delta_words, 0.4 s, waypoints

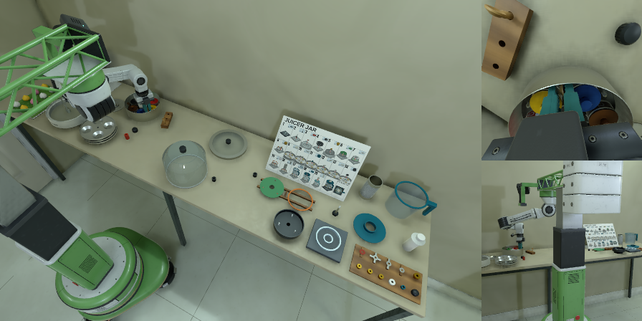R -497 1094 1209, 0 100 0, -83 0 -56, 12. Base. Camera 1977, 3 79 62, 100 -4 0

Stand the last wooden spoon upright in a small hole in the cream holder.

R right 1 up 29 near 1 ccw 1 B500499500
